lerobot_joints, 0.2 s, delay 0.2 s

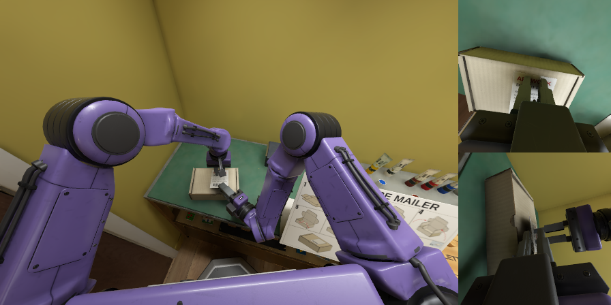R joints 111 -8 21 129 -159 -113 113, 415 -5 947, 81 57 -16, 20 -1 98, 12. L joints 127 -14 28 86 -8 -50 51, 498 2 937, 1 0 -100, -8 -100 0, 17. Torso joints 805. Base. Head -5 50. Camera 124 -6 1517, 64 -6 -77, -9 -100 0
{"right_j1.pos": 110.6, "right_j2.pos": -8.5, "right_j3.pos": 20.8, "right_j4.pos": 129.2, "right_j5.pos": -158.7, "right_j6.pos": -113.2, "right_j7.pos": 113.4, "right_grip.pos": 13, "left_j1.pos": 127.2, "left_j2.pos": -13.8, "left_j3.pos": 27.6, "left_j4.pos": 85.6, "left_j5.pos": -7.7, "left_j6.pos": -50.1, "left_j7.pos": 51.4, "left_grip.pos": 18, "t1.pos": 805.0, "forward.pos": 0.0, "left.pos": 0.0, "turn_left.pos": 0.0, "pan.pos": -5.0, "tilt.pos": 50.0}

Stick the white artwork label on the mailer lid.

{"right_j1.pos": 109.6, "right_j2.pos": -7.6, "right_j3.pos": 15.2, "right_j4.pos": 135.1, "right_j5.pos": -157.0, "right_j6.pos": -123.9, "right_j7.pos": 120.5, "right_grip.pos": 13, "left_j1.pos": 125.5, "left_j2.pos": -14.0, "left_j3.pos": 27.2, "left_j4.pos": 84.4, "left_j5.pos": -7.6, "left_j6.pos": -50.4, "left_j7.pos": 51.2, "left_grip.pos": 18, "t1.pos": 805.5, "forward.pos": 0.0, "left.pos": 0.0, "turn_left.pos": 0.0, "pan.pos": -5.0, "tilt.pos": 50.0}
